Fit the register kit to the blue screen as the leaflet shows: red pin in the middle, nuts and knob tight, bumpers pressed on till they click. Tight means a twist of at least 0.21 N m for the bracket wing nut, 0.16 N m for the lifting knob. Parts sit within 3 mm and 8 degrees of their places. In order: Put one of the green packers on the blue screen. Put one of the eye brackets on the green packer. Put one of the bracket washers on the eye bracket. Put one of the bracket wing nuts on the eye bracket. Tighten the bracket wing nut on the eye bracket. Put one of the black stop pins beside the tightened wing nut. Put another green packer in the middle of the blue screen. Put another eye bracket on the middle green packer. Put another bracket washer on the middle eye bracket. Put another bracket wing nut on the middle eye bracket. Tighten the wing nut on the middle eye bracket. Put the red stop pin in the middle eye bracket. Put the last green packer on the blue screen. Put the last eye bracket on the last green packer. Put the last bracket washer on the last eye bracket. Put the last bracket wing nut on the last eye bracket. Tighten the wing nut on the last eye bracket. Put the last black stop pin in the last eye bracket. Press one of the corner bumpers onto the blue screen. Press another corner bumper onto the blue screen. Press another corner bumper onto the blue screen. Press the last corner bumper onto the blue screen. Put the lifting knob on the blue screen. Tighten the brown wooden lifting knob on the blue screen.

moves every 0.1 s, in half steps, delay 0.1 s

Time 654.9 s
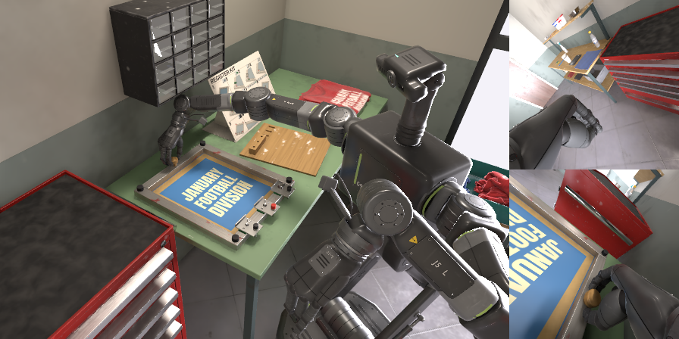C538 R432733553500600500447500415032t515523624i524570626m506570626r491540566l478539560e514667555 L530646341500600500587500549000t513451621i521455623m505450625r488449622l472412610e612641328

R502496500500506500500t500504500i500499500m500499500
R502498500502514500500t500506498i500495498m500496498r500500499l501500499
R502498502502538500500t501514497i499492498m500493497r500500497l501500497
R504498503502564500500t502520494i498489497m500490496
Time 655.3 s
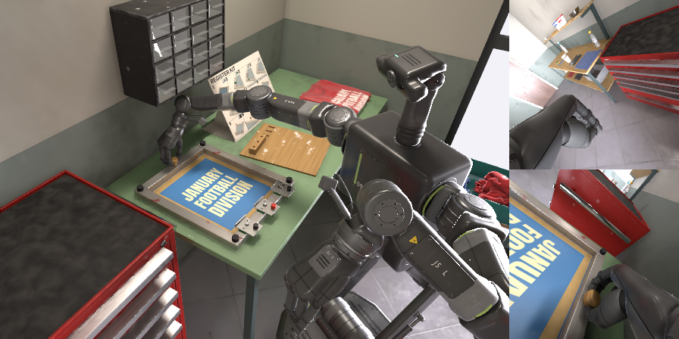C538 R432733553501600500441501419028t515525624i524568625m506568625r491540566l479539559e515666556 L530646341500600500587500549000t513451621i521455623m505450625r488449622l472412610e612641328

R506496503500576502500r500500497
R504496501500574502500i498488497m500489497r500500497l501500497
R504498501500570502500
R502496500500568500500r499500497
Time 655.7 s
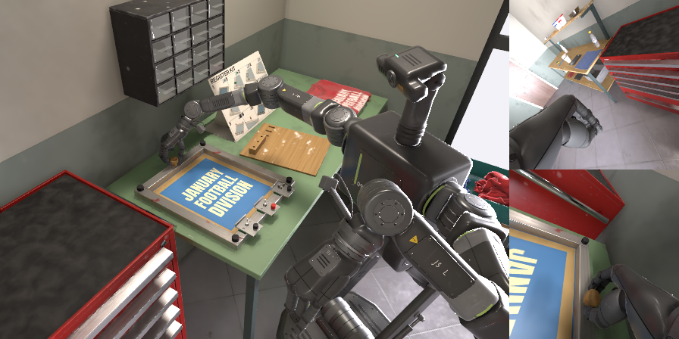C538 R432733553501600500411501455026t515527624i524568626m506568625r491540562l479539556e525661567 L530646341500600500587500549000t513451621i521455623m505450625r488449622l472412610e612641328

R504498499500568500500r499500497l500500498
R502498498500566500500
R504498499500570500500r500501497l500501498
R504498501500572500500
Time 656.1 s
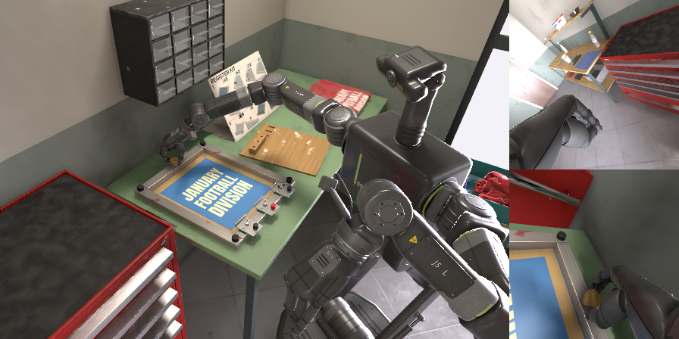C538 R433733553500600500400500497026t515526624i524567626m506568626r490540559l479539553e529659570 L530646341500600500587500549000t513451621i521455623m505450625r488449622l472412610e612641328

R502498500500578500500
R502498500500586500500r500501499l500501499e471504480
R502498500500594500500
R502496500502598500500
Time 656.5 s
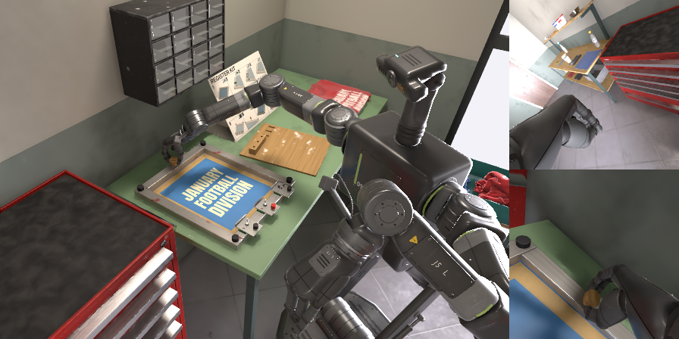C538 R433733553500600499412500547026t515526624i524567626m506568626r490541557l479540552e527659568 L530646341500600500587500549000t513451621i521455623m505450625r488449622l472412610e612641328

R502498500502600498500r500501499l500501499
R502498500500600498500
R504496501500598500500e436514429
R504496501500598500500
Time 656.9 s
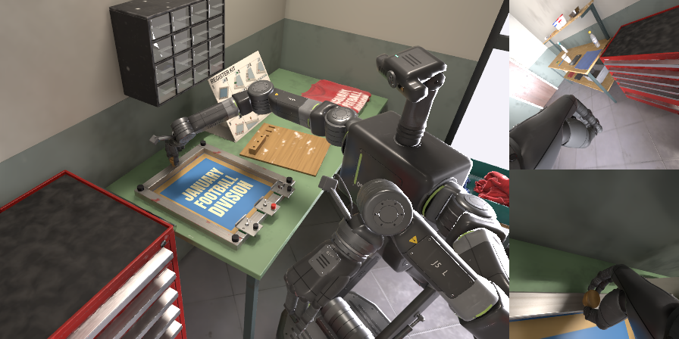C538 R432733553500600500459500591026t515525624i524566625m506567626r490542556l478542551e516662558 L530646341500600500587500549000t513451621i521455623m505450625r488449622l472412610e612641328

R504496501502596500500
R504498501500586498500t503521494i498490497m499491496r499501500
R502496500500576498500
R504496501500558500500
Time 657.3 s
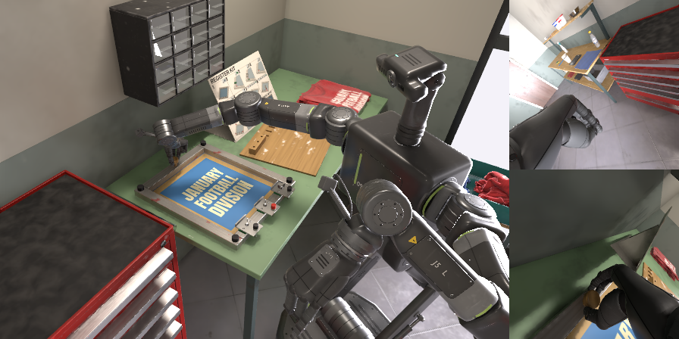C538 R433733553500600499519500598026t515525624i524566625m506566625r490542556l478542551e505666543 L530646341500600500587500549000t513451621i521455623m505450625r488449622l472412610e612641328

R504496501502532500500
hold
hold
hold
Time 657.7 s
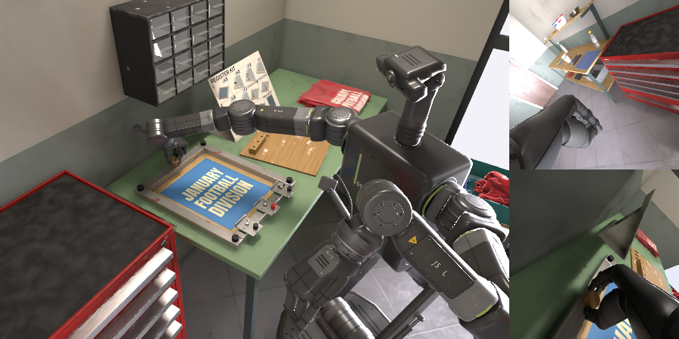C538 R433733553500600500538500593026t516525624i523566625m505566625r490543556l478542551e501668532 L530646341500600500587500549000t513451621i521455623m505450625r488449622l472412610e612641328

Rt502515496i499492498m500494498
Rt500505499i500497499m500498499
R504496501500498500500t500499500i500501500m500501500
R502496500500496500500t500499500i500502500
R502498498500494500500t500499500i500502500m500502500
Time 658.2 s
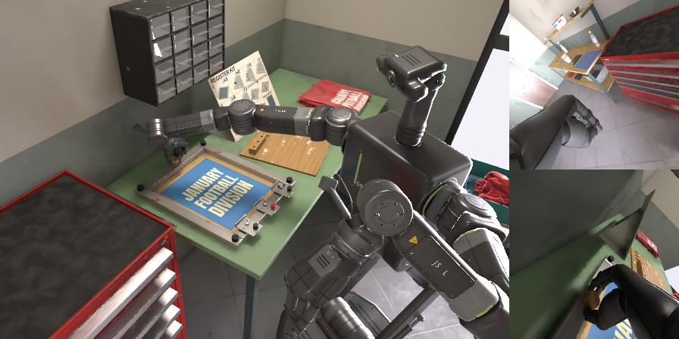C538 R433732554500600500537500593029t516523624i524567625m505567625r490543556l478542551e501668532 L530646341500600500587500549000t513451621i521455623m505450625r488449622l472412610e612641328

R502498498500488500500t500499500i500503500m500503500
R502498500500462500500t500496500i500505500m500505500r500499501l500499501
R502496500500436502500m500505500r500499504l501497503
R504496499500416502500t500498500m501503500l500499504e552474600
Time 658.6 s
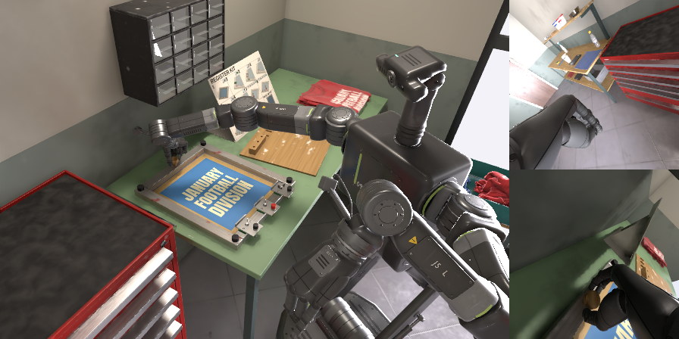C538 R433733554501600500521500598036t515521624i524572625m505571625r490542557l478541551e503667537 L530646341500600500587500549000t513451621i521455623m505450625r488449622l472412610e612641328

R505496497500406500500r500499507l500499503
R503496496498404500500t500501500l500500505
R501498496498402500500r500499505
R500498498498402502500r500500502l501500504
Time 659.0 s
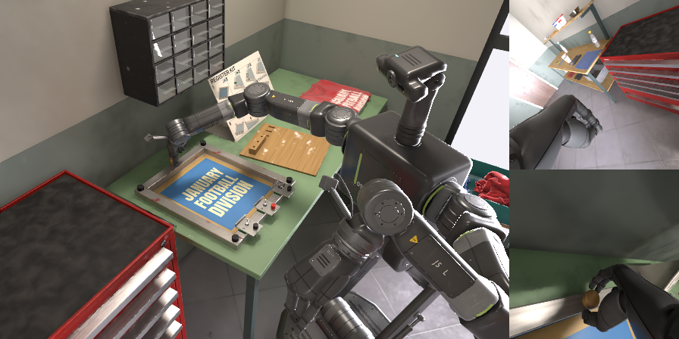C538 R433733553501600500462500592038t515520624i524573625m506573625r490541564l478539556e513663554 L530646341500600500587500549000t513451621i521455623m505450625r488449622l472412610e612641328

R502496498500402502500r500500502
R502494500500404502500
R502496498500404500500
R502496498498410500500
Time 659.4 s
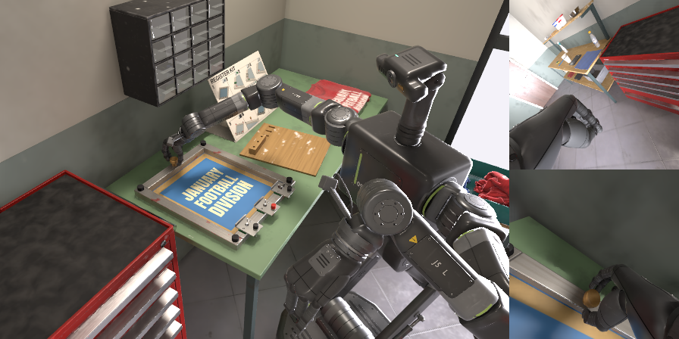C538 R433733553501600501414500550038t515520624i524573625m506573625r490541566l479539559e524660566 L530646342500600500587500549000t513451621i521455623m505450625r488449622l472412610e612641328

R500496500498418500500
R500496500498426502500
R498496500498432502500
R500496502500434502500
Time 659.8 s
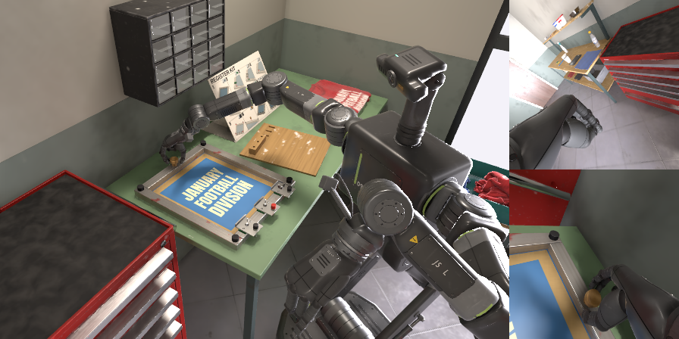C538 R433733553501600500400501499038t515520624i524573625m506573625r490541566l479539559e529658570 L530646341500600500587500549000t513451621i521455623m505450625r488449622l472412610e612641328

R500496502500436502500
R502498500500434500500
R500496498500430500500
R499496496500426500500e458518463
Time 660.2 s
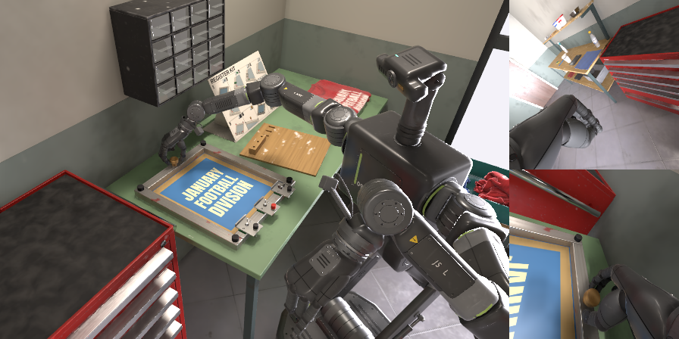C538 R433733554501600500409501458038t515520624i524573625m506573625r490541566l479539559e527659568 L530646341500600500587500549000t513451621i521455623m505450625r488449622l472412610e612641328

R501496496500426502500
R499496496500428502500
R503498496500442502500
R503498496500466500500
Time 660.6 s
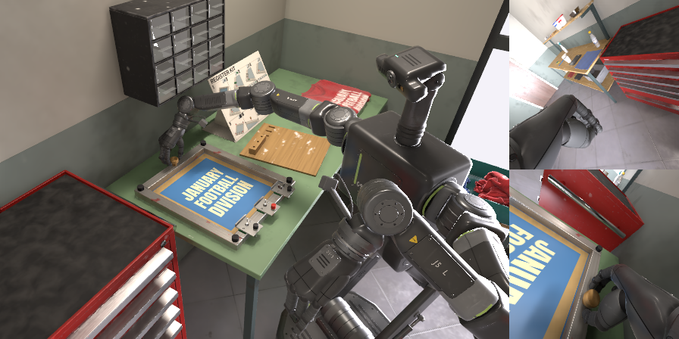C538 R432733553500600500439500421038t515520624i524573625m506573625r490541566l479539559e519664560 L530646341500600500587500549000t513451621i521455623m505450625r488449622l472412610e612641328

R502496500500488500500
hold
hold
R504498499t500502500i500497500m500498500
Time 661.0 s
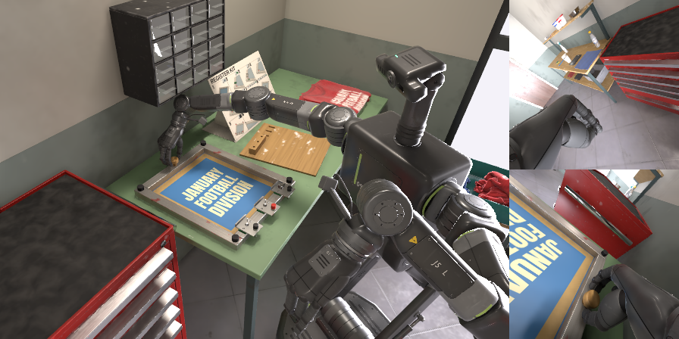C538 R432733553500600500447500415038t515520624i524573625m506573625r490541566l479539559e514666555 L530646341500600500587500549000t513451621i521455623m505450625r488449622l472412610e612641328

Rt500505500i500495500m500495500
R502498498500502500500i500495500
R502496500500504500500t499505500i500495500m500495500
R502496498500508500500t499499500i500495500m500495500
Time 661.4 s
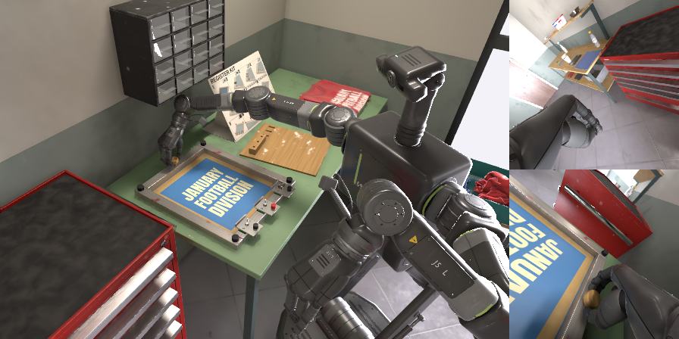C538 R432733553500600500446500416030t516523625i524568626m506568625r490541566l479539559e514666555 L530646341500600500587500549000t513451621i521455623m505450625r488449622l472412610e612641328

R502496498500514500500t500501500i500499500m500499500
R502498500500538500500t501509498i499497499m500497499r500500499
R504498503502564500500t502518496i499494498m500495498r500500497l500500497
R504496501500576500500t502523493i499491497m500492496
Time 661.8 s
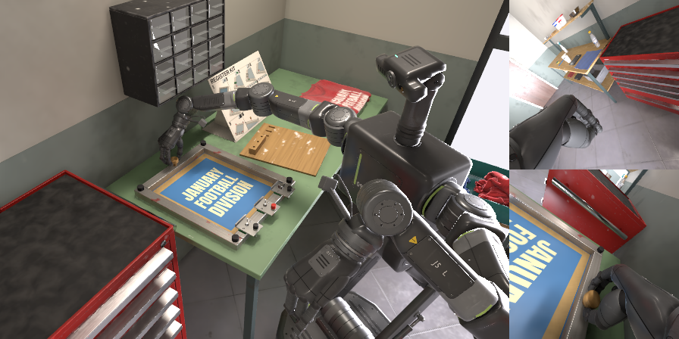C538 R432733553501600500433501426028t515524624i524567626m506567625r490541566l479539559e517665559 L530646341500600500587500549000t513451621i521455623m505450625r488449622l472412610e612641328

R504496499500574502500t503520494i499490497m499491496r500500497l501500497
R502496498500570502500t503520495i498488497m499489496r500500497l501501498
R502496498500566502500l501501498
R502496498500564500500t504519495r500500497l500500498
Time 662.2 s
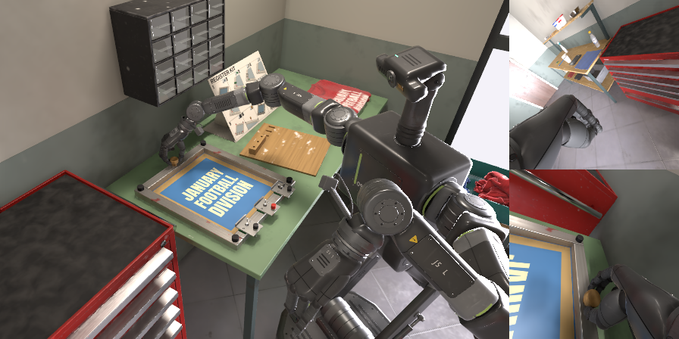C538 R433733553500600501406500465026t514526624i524567625m506567625r490541562l479540555e527660568 L530646341500600500587500549000t513451621i521455623m505450625r488449622l472412610e612641328

R503496496500564500500l500500498
R502496498500568500500r500501497l500500498
R502498498500572500500
R502496498500578500500r500501497l500501498
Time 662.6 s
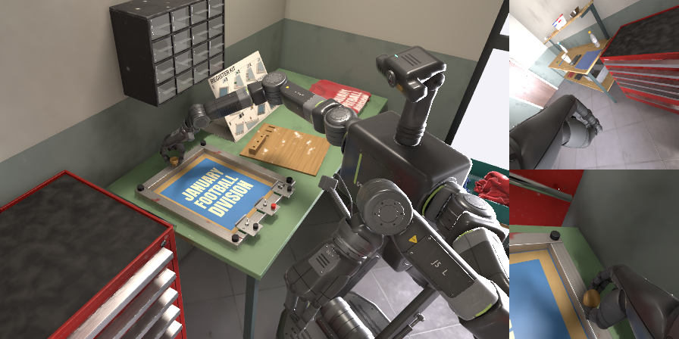C538 R433733553500600500400500507026t514526624i524567626m506567625r490541559l479540553e529658570 L530646342500600500587500549000t513451621i521455623m505450625r488449622l472412610e612641328

R502496498500586500500
R502496498500594500500e455506467
R502496498500598500500m500491497r500501499l500501499
R502496498502600498500
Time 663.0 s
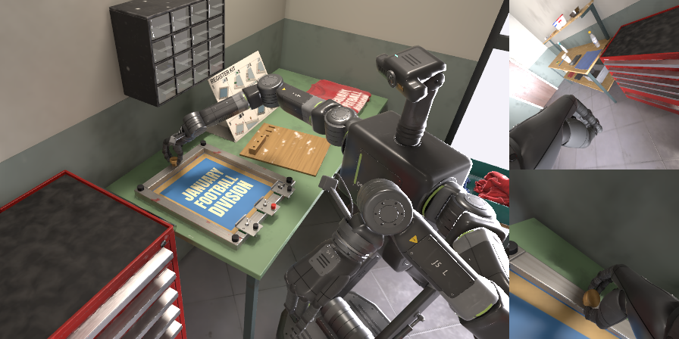C538 R433733553500600499420500560026t515526624i524567626m506566625r490542557l478541551e525660567 L530646341500600500587500549000t513451621i521455623m505450625r488449622l472412610e612641328

R502498498502598498500
R502496500500600498500
R502496500500600498500
R502496500500598498500e436516408
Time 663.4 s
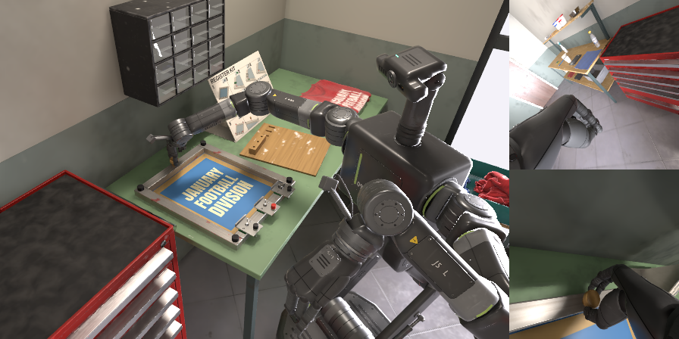C538 R433733553499600500472500596026t515525624i524567626m506566625r490542556l478542551e514662556 L530646341500600500587500549000t513451621i521455623m505450625r488449622l472412610e612641328

R502496498500590498500t505521494r500501499
R502496500500580498500
R504498499500564498500
R504496499500538500500
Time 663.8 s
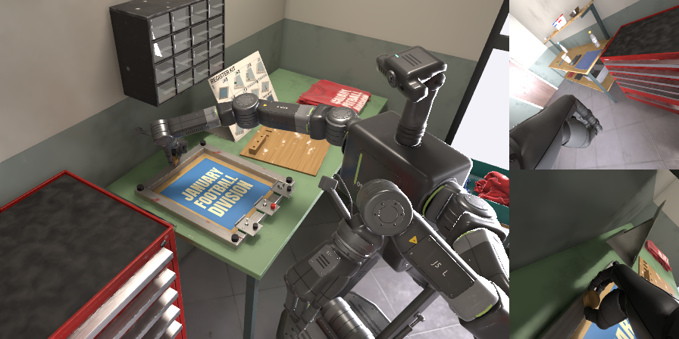C538 R432733554500600500528500596026t515525624i524566626m506566625r490543556l478542551e504666539 L530646341500600500587500549000t513451621i521455623m505450625r488449622l472412610e612641328

hold
hold
hold
hold
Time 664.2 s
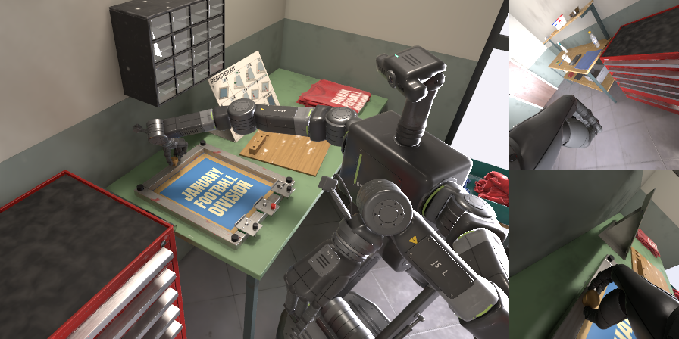C538 R433733553500600500538500593026t515525624i524567626m506566625r490543556l478542551e501667532 L530646341500600500587500549000t513451621i521455623m505450625r488449622l472412610e612641328

hold
R504496499
hold
hold
R504496501t502517496i498491498m500494498
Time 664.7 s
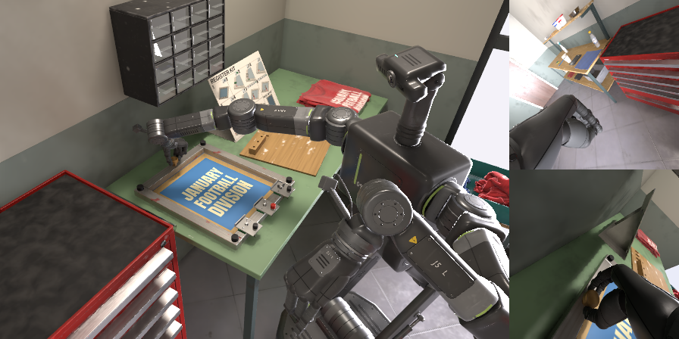C538 R433733553500600500538500593026t516525624i524567626m506565625r490543556l478542551e501667532 L530646341500600500587500549000t513451621i521455623m505450625r488449622l472412610e612641328

Rt501506499i499496499m500498499
R504496501500498500500t500499500i500501500m500501500
R504496499500496500500t500499500i500501500
R504496499500494500500t500499500i500502500m500502500
R502496498500486500500t500499500i500502500m500503500
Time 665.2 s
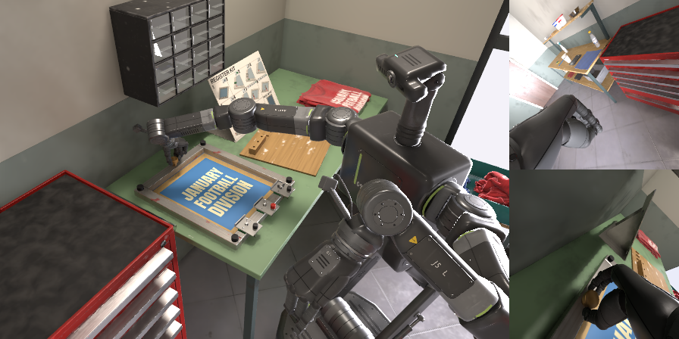C538 R433733553500600500536500593030t516523625i524568626m506566625r490543556l478542551e501667533 L530646341500600500587500549000t513451621i521455623m505450625r488449622l472412610e612641328

R502496500500462500500t500496500i500506500m500506500r500499501l500500501
R502496500500434500500t499496499i500505499r500498504l500498504
R504496501500414500500t499498499i500503499l500499503
R504498499500404500500t499500500m501502500r500498507l500499504
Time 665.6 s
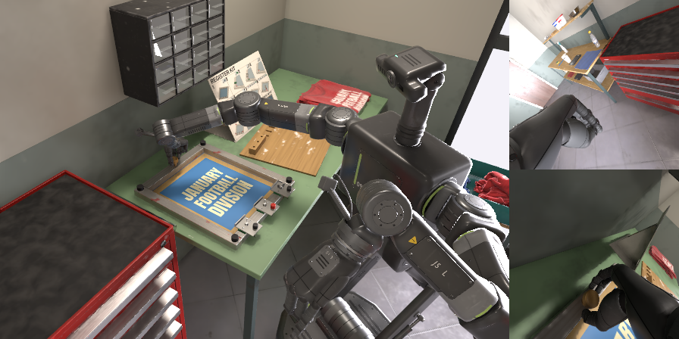C538 R433732554500600500507500600039t516519624i524574625m506572625r490542558l478541553e505665542 L530646341500600500587500549000t513451621i521455623m505450625r488449622l472412610e612641328

R502498498500404500500
R503498496500404500500r500500504l501498504
R501496496498404500500r500500502
R502496498498402502500r500500502l501499503
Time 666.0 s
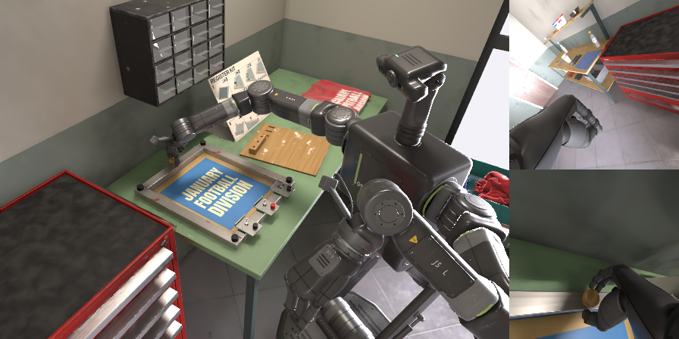C538 R433733553501600501446500584039t515520625i524574625m507574625r490540564l478539557e516662558 L530646341500600500587500549000t513451621i521455623m505450625r488449622l472412610e612641328

R502496500498402502500
R502496500498404502500
R502496498498410500500l500500501
R500496498500418502500
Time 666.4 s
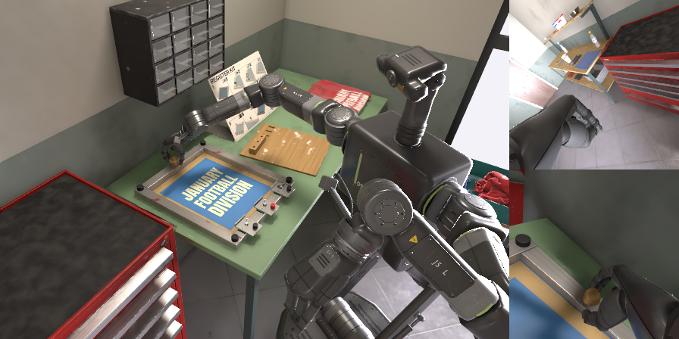C538 R433733553501600500406501535039t515520625i524574625m507574625r490540566l479539559e526659568 L530646342500600500587500549000t513451621i521455623m505450625r488449622l472412610e612641328

R500496500500426502500
R500496500498432502500
R500496502498436500500
R500496500500436500500
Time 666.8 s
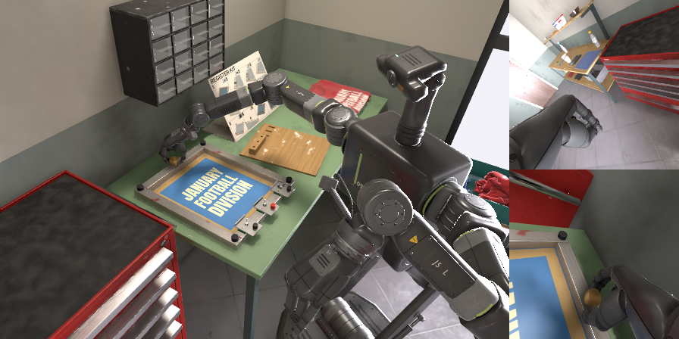C538 R433733553501600500401501487039t515520625i524574625m507574625r490540566l479539560e529658570 L530646341500600500587500549000t513451621i521455623m505450625r488449622l472412610e612641328

R500498500500434500500
R500496498500432502500e472510478
R501496496500430502500
R499494496500428502500
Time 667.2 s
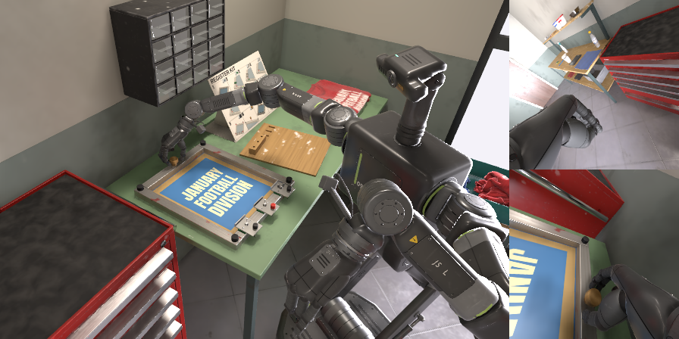C538 R433733554501600500416501447039t515520625i524574625m507574625r490540566l479539560e526660567 L530646341500600500587500549000t513451621i521455623m505450625r488449622l472412610e612641328

R500496498500426500500
R501498496500440500500
R503498496500466500500
hold
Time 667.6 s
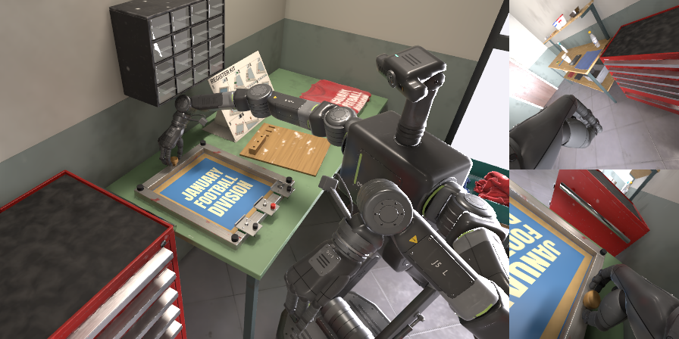C538 R432733553500600500445500416039t515520625i524574625m507574625r490540566l479539560e516665557 L530646341500600500587500549000t513451621i521455623m505450625r488449622l472412610e612641328

hold
hold
Rt500504499i500498500m500498500
R502498498500502500500t500506499i500496500m500495500
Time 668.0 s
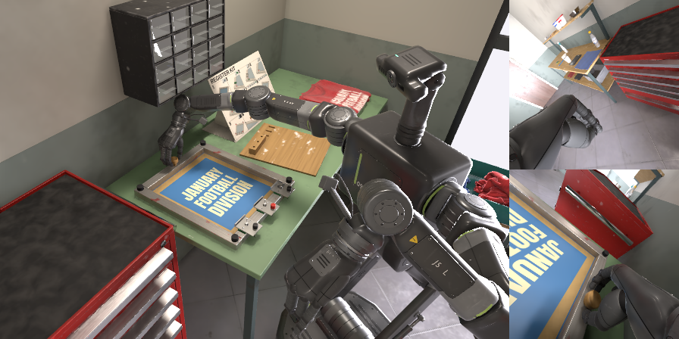C538 R433733553500600500447500415039t515520625i524574625m507574625r490540566l479539560e514666555 L530646341500600500587500549000t513451621i521455623m505450625r488449622l472412610e612641328

Rt500505500
R502498500500504500500t500503500i500496500m500495500
R502496498500506502500t500498500i500497500m500495500
R502496500500514500500i500497500m499500500
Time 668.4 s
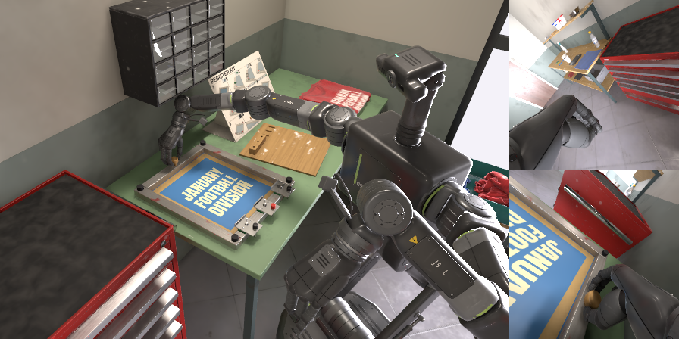C538 R433733553500600500445500416030t515524624i524569625m507569625r490540566l479539560e514666555 L530646341500600500587500549000t513451621i521455623m505450625r488449622l472412610e612641328

R502498500500538500500t500498500i500497501m500501500
R504498503502564500500i500497500
R506496501500576500500t500501500i500501500m500499500
R504494501500574502500t501509499i499497499m500495499r500500499l500500499
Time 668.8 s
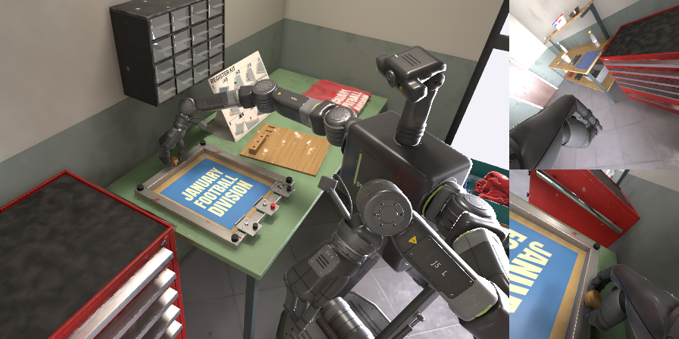C538 R433733553501600501424501435032t515522624i524567626m507570626r490540566l479539560e521663562 L530646341500600500587500549000t513451621i521455623m505450625r488449622l472412610e612641328

R502494500500570502500t501516497i499493498m499490497r500500497l501500497
R502496500500568502500t501519495i498490497m499488496
R504496501500566500500r500500497l501501497
R504496501500564500500t501517495i498489497m500487495r500500497l501501497
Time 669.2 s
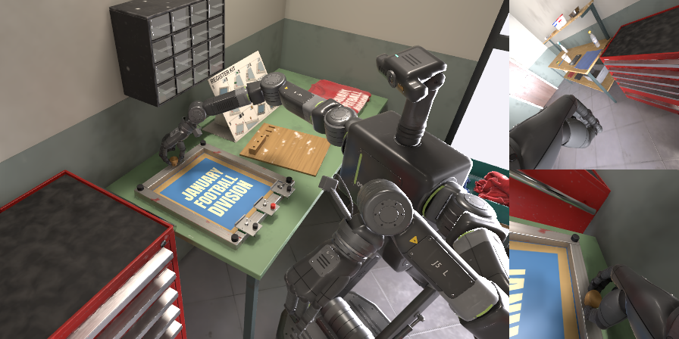C538 R433733553501600500403501475026t515527624i524566625m506569626r490540563l479539557e528659569 L530646341500600500587500549000t513451621i521455623m505450625r488449622l472412610e612641328

R504496501500568500500m500487496
R502496500502572500500r500500497l500500498
R502496500502576500500t502517495i499490498r500500497l500500498
R502496500502586500500
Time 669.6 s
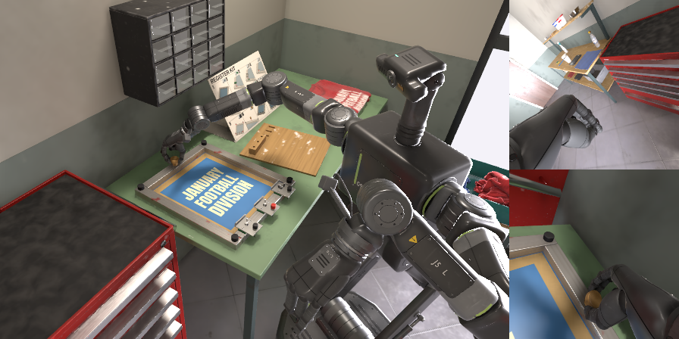C538 R433733553501600500402501520026t515527624i524566625m506569626r491540560l479540554e529658570 L530646341500600500587500549000t513451621i521455623m505450625r488449622l472412610e612641328

R502496500500594500500e461504470
R502498498500598500500r499501498l500501499
R502496498500598500500
R504498499502598500500
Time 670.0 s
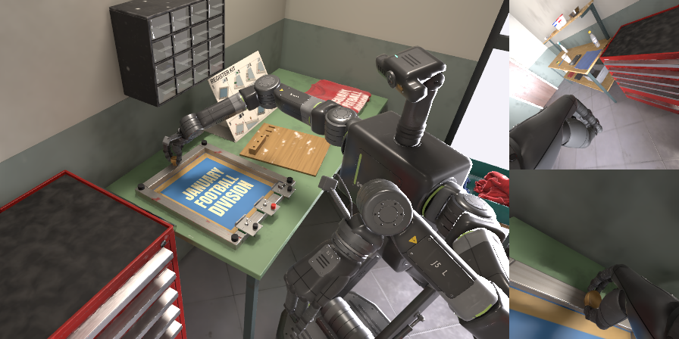C538 R433733554500600500431500572025t515527624i524565625m506569626r490540557l479540552e522660564 L530646341500600500587500549000t513451621i521455623m505450625r488449622l472412610e612642328

R504498499500600498500i498491497r500502499l500501499
R505498497500600498500
R505498497500598498500e438518409
R505496495500590498500
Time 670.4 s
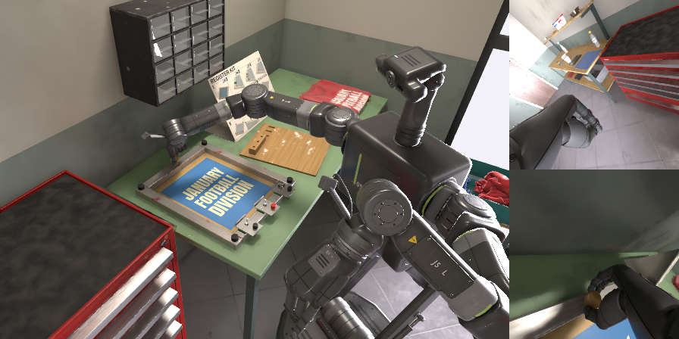C538 R432733554499600500488500599025t515527624i524566625m506568626r490542556l478542551e511663552 L530646341500600500587500549000t513451621i521455623m505450625r488449622l472412610e612641328

R505496495498582498500
R507498495498562500500
R507498495498536500500
hold
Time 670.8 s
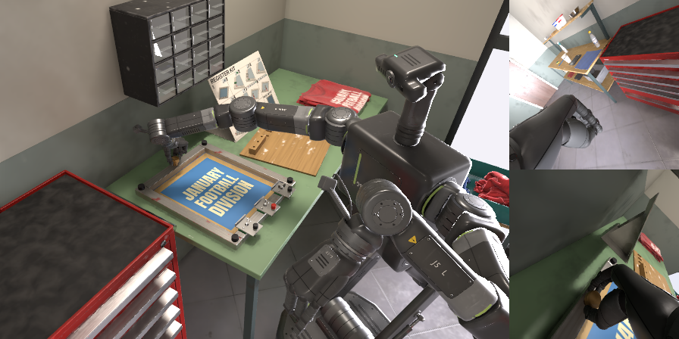C538 R433733554500600500536500593025t516527624i524566625m506568626r490542556l478542551e502667535 L530646341500600500587500549000t513451621i521455623m505450625r488449622l472412610e612641328

R505496495
hold
Rt500513497i499493498m500492497
Rt500505499i500498499m500497499
R503498494498498500500t500499500i500501500m500501500
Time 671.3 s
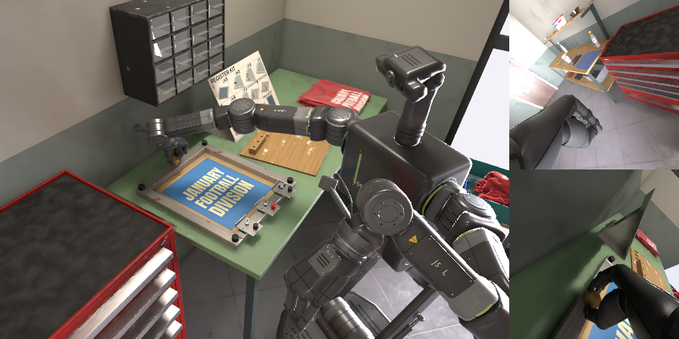C538 R433733554500600500538500592026t516526624i524566625m506568626r490542556l478542551e501667532 L530646341500600500587500549000t513451621i521455623m505450625r488449622l472412610e612641328

R503498494498496500500t500499500i500501500m500501500
Rt500498500i499501500m500501500
R503498496500494500500t500497500i499502500m500502500
R503498496500486500500t500496500i499504500m500504500
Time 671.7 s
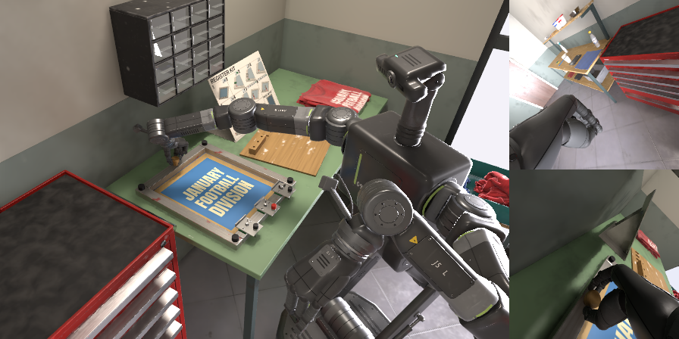C538 R433733554500600500537500593030t516524624i524569625m506571626r490542556l478542551e501667533 L530646341500600500587500549000t513451621i521455623m505450625r488449622l472412610e612641328

R502496498500460500500t500497500
R502496498500432500500t500499500i500502500e540476585
R504496501500414500500
R504498499498406500500t499500500i500501500m500500499r500500503l500499501
